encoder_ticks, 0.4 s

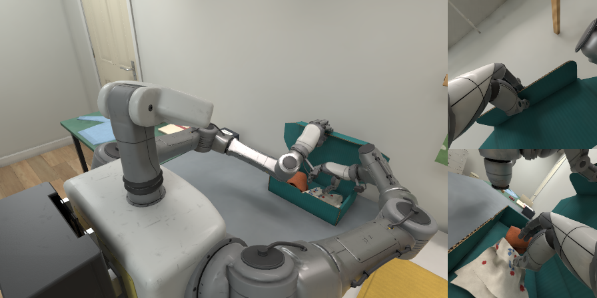R joints 74 37 -64 57 135 -61 -73, 755 -64 68, 0 38 -93, 2 93 38, 48, tips 13 19 134, 26 83 137, 8 85 137, -11 83 132. L joints 76 29 -85 83 -41 -77 116, 797 -38 287, 98 -7 -20, -20 2 -98, 2, tips 17 -39 134, 25 -57 136, 6 -57 134, -11 -57 132. Torso joints 640. Base. Camera -110 -346 724, 63 59 -51, 69 -73 1
2888,2468,1321,2691,3589,1351,1222,48,13,19,134,26,83,137,8,85,137,-11,83,132,2909,2378,1075,2994,1584,1176,3365,2,17,-39,134,25,-57,136,6,-57,134,-11,-57,132,640,0,0,2048

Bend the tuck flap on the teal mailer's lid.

3083,2592,1091,2942,3447,1446,1622,56,13,15,134,25,87,136,7,87,135,-11,88,132,2956,2411,1130,3091,1797,1202,3230,30,14,-25,134,25,-76,135,6,-73,135,-11,-71,131,639,0,0,2048
